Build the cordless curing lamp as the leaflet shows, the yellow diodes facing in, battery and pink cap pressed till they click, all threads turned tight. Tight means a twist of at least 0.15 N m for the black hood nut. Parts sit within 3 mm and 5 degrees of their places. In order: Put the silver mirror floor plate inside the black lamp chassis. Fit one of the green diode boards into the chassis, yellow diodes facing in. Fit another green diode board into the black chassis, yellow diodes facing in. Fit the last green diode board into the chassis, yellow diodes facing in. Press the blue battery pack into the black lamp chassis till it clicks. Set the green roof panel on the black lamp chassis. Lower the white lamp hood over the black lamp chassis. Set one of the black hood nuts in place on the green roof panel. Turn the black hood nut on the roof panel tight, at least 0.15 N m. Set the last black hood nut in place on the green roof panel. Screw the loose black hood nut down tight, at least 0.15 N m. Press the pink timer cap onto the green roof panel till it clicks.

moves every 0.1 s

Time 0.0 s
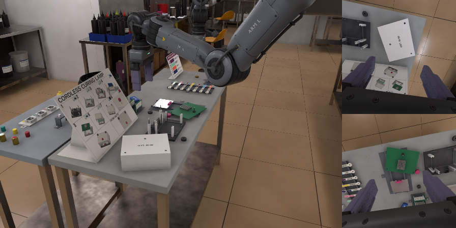C526 R536604607500600500466500406094e602502600 L478595496500600500466500406094e540558433

hold
hold
Le503501502
hold
Le505501504
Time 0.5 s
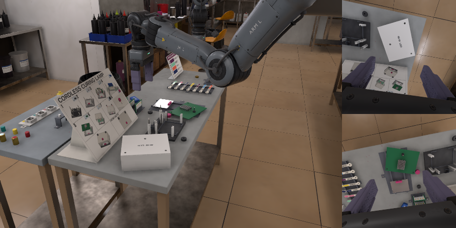C526 R536604607500600500466500406094e602502600 L478595496500600500466500406094e540558434

hold
R501500500500500500460 L500500500e505500504
R512504498500497500460 L497502493503503508500e511509488
R527508496500493500460 L495503483506507518500
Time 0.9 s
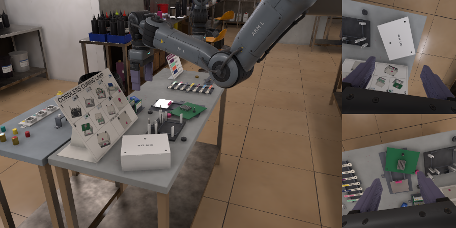C526 R537604607500600500466500406073e604502600 L477595496498600501465500406094e543560433

R543514493500490500468 L495506467506513523500
R552516492500487500500 L494507455505520526500
R556517491499486500500 L494507448502522524500
R557518490499485500500 L496507446498522520500
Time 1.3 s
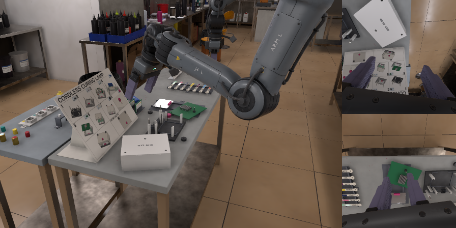C526 R560611603500600500485500401034e621500601 L475598477462591515442490419094e552569403

R557517492500485500500 L496507445495522517500
R557517491500486500500 L497508444493521514500
R558518491500486500500 L497509444491520511500e511486440
R558517491500485500500 L497509444490520509500
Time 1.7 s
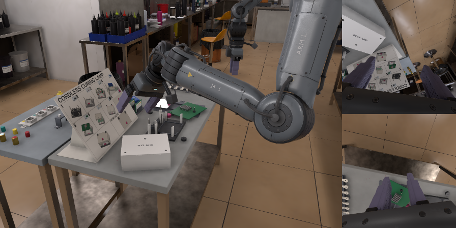C526 R585618599500600500508500400034e637495600 L473601453449583521424468443094e559566374

R557517491500485500500 L498509443488520506500
R557517491499486500500 L500510443486519502500
R556517493499486500500 L500510443486519499500e498481468
R553516493500486500500 L500511443485520496500
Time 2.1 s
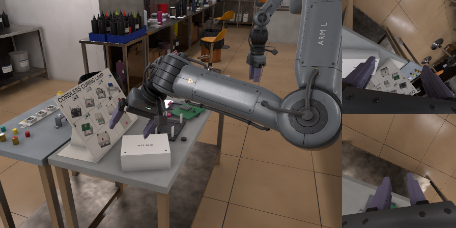C526 R611626595501600499530499405034e646490597 L472605428451585521414456476094e561558356

R544513493500489500500 L501511442484521492500
R532509495500492500500 L502511442484521488500
R517505498500495500500 L502511445485521483500e459467480
R506502499 L504511448485521479500e448460484
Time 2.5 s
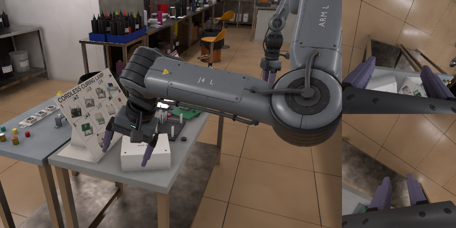C526 R625630592501600499542499409034e649489596 L473610403472595513406470516094e549546345

L503507459487515480500e451466494
L504504477491508483500e456468500
L504502488494504487500e463469501
L500500492497502493500e480481501
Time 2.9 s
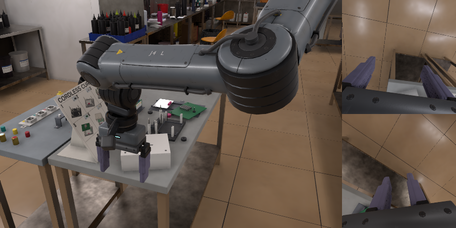C526 R625630592501600499542499409034e649489596 L475612390498600501406498534094e530531344

hold
hold
hold
hold
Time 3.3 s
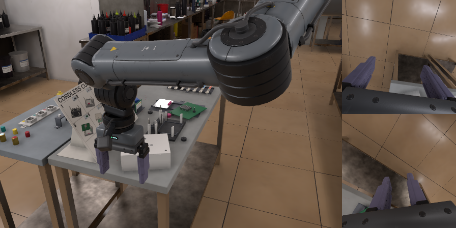C526 R625630592501600499542499409034e649489596 L475612389500600500406500534094e529529344

L500500500
B501497504
B503492514
B505485526
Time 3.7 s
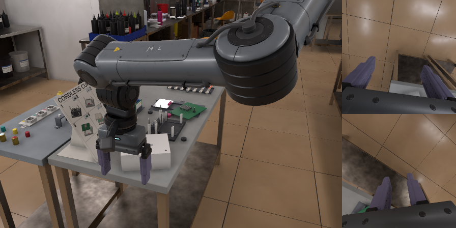C526 R622631595501600499545499411034e646489599 L477612388500600500405500532094e531529344

B507479537
B509473547
B512468555
B514463563
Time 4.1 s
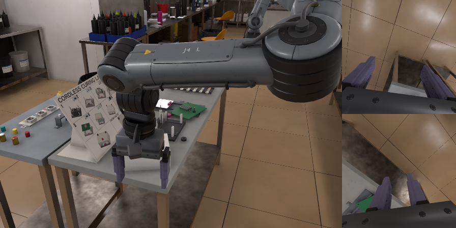C526 R600631609501600499558499418034e626489615 L488612383500600500401500517094e547529347

B515460569
B516458574
B517457576
B517456577
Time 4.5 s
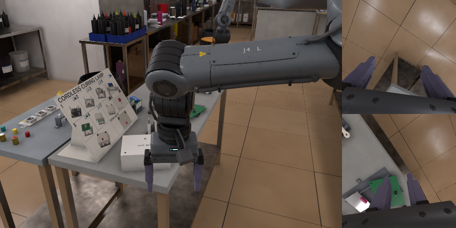C526 R564630624501600500575499434034e589489635 L507612378500600500400500494094e571529356

B517457576
B516458573
B515461568
B513464562
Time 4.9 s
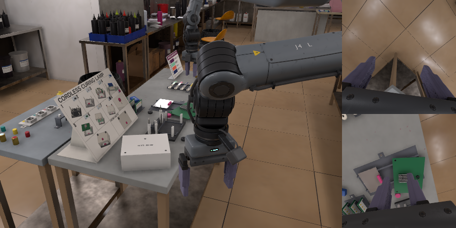C526 R527630631501600500588499452034e548489647 L525613378500600500404500472094e593529371

B511469555
B509474546
B507479536
B505485525
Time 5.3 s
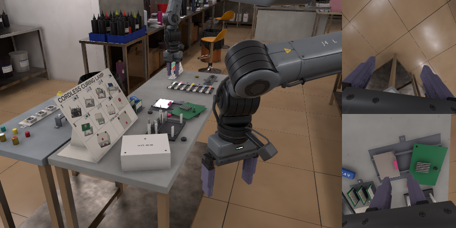C526 R504630630501600500593499464034e520489649 L536612380500600500408500460094e606529383

B503492514
hold
hold
hold
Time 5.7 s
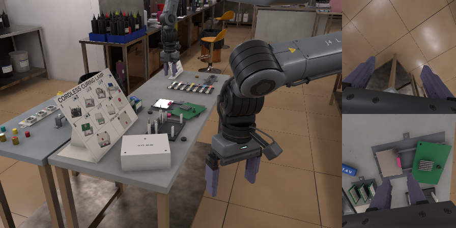C526 R502630630501600500594499465034e516489649 L537612380500600500409500459094e608529385

hold
hold
R500502500 L500501500
R500507500e500507500 L500507500e500507500
R500514500e501514500 L500514500e500515500
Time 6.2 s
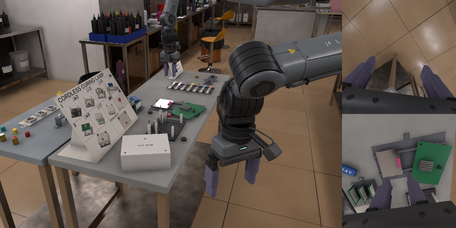C526 R502631630501600500594499465034e515490649 L537613380500600500409500459094e607531385

R500520500e500520500 L501521500e500520500
R500525500e497524499 L500525500e500522501
R500525500e497524499 L500525500e500522501
R501520500e500520500 L500521500e500520500
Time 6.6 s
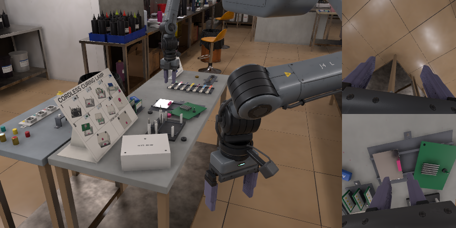C526 R502642630501600500594499465034e514500649 L537624380500600500409500458094e607540386

R500519500e501519500 L500519500e500520500
R500520500e500520500 L500519500e500520500
R500519500e500519500 L500519500e500520500
R500519500e500520500 L500520500e500520500
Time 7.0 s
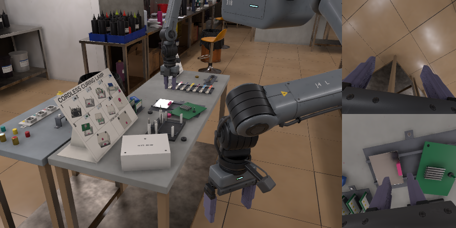C526 R502651630501600500594499465034e515509649 L537633380500600500409500459094e607549386

R500518500e502518501 L500518500e500519499
R500512500e504513502 L500512500e500516498
hold
hold
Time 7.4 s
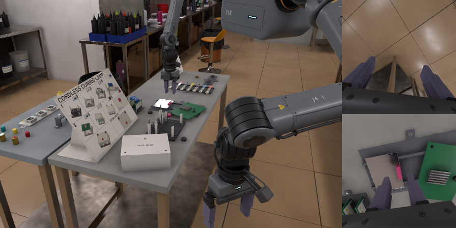C526 R502656630501600500594499465034e516515649 L537638380500600500409500459094e608555385

hold
hold
hold
R498508497
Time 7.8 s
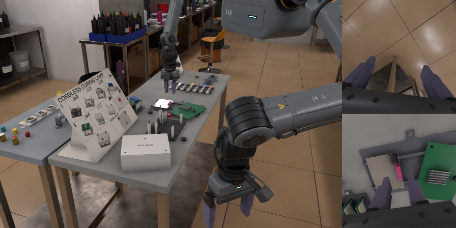C526 R502656630501600500594499465034e516514649 L537638380500600500409500459094e608555385

R497516494
R498518494500499500500
R499515497
R500509499
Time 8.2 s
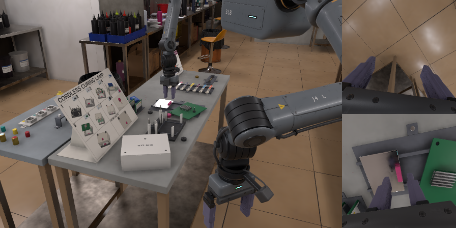C526 R501663628501600500594499466034e511521647 L537638380500600500409500459094e608555385

hold
hold
hold
R500507500
R500515500
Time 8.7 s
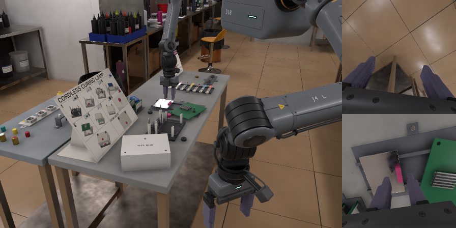C526 R501665628501600500594499466034e511522646 L537638380500600500409500459094e608555385

R500518500
R500516500500500500466
R501511500
R500506500
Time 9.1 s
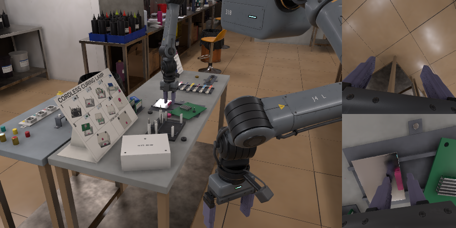C526 R501672628501600500594499466034e508528644 L537638380500600500409500459094e608555385

hold
hold
hold
hold
hold
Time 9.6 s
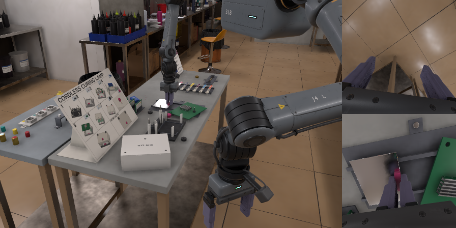C526 R501672628501600500594499466011e507529644 L537638380500600500409500459094e608555385

R500486500
R500470498
R501458492
R502453482
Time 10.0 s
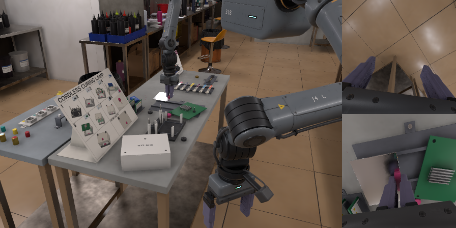C526 R502658625501600500594499466011e512519647 L537638380500600500409500459094e608555385

R505459468500499500500
R507470456
R507483447
R508492444
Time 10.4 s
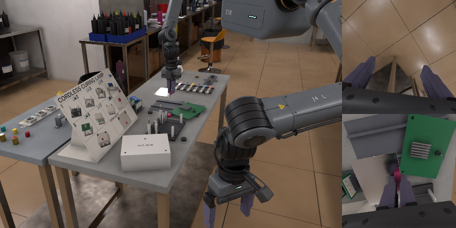C526 R504647608501600500594499467011e515514649 L537638380500600500409500459094e608555385

R509498443500499500500
R508500443
R508500443e469533477
R508500443e465535469
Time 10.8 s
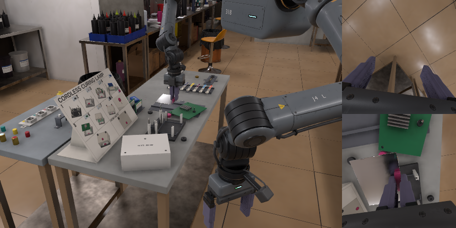C526 R508646580501600500595499467011e504527642 L537638380500600500409500459094e607555385

R507503444e464537462
R508507446500499500500
R507516455
R506526467
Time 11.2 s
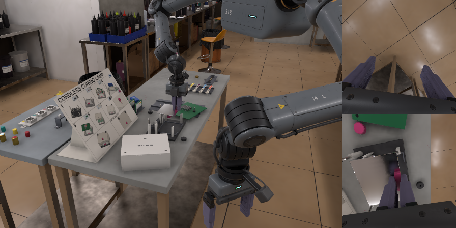C526 R510652559501600501595500468011e490544624 L537638379500600500409500459094e608555385

R503534481 L500500501
R501537491
R501533497
R501525500
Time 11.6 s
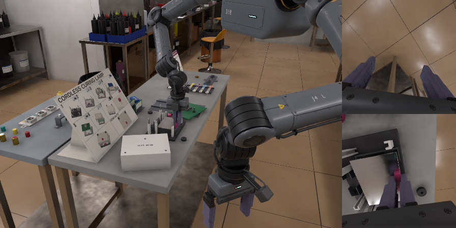C526 R511667555501600501595499468011e489554616 L537638380500600500409500459094e607555385

R500514501
hold
hold
hold
R499502499499500503500e499499500
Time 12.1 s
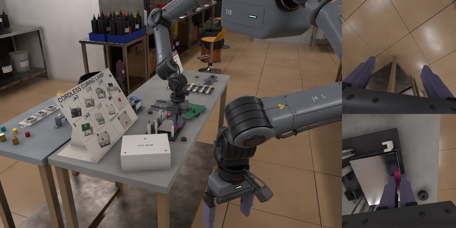C526 R511669555501600500595499468011e490555615 L537638380500600500409500459094e607555385

R499504499498500505500
R500504500499500504500
R500504501
R501503501
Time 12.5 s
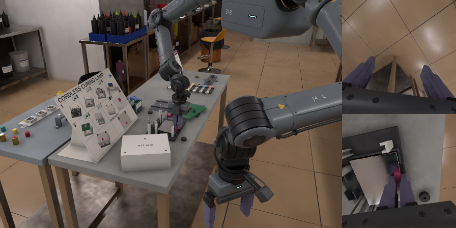C526 R511670555496600499595504468011e490556615 L537638380500600500409500459094e607555385

R502502501
R502502501500500499500
R501502500501500498500
R500502500501500497500
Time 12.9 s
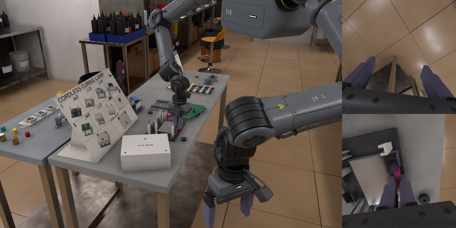C526 R511672555497600499595503468011e490557615 L537638380500600500409500459094e607555385

R500502500501500496500
hold
hold
hold
R500501500500500500514
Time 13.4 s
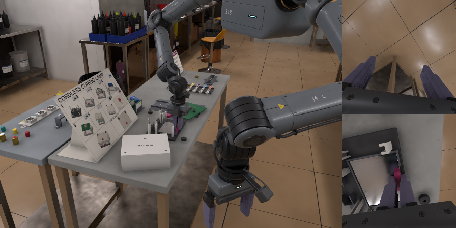C526 R511672555501600500595500468011e490557614 L537638380500600500409500459094e607555385

hold
hold
hold
hold
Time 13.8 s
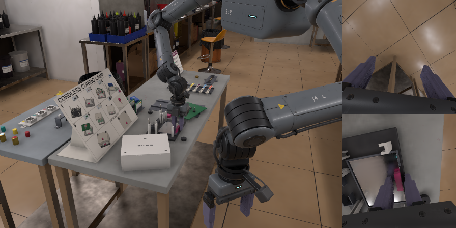C526 R511672555501600500595499468025e490557614 L537638380500600500409500459094e607555385

hold
R500492500
R500477500
R498461501
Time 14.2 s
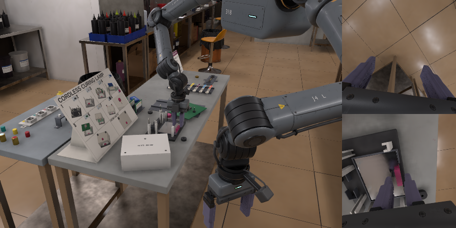C526 R512668555501600500595499468025e489555615 L537638380500600500409500459094e607555385

R495450505
R486454515500501500500
R473469529e506463530
R464484540
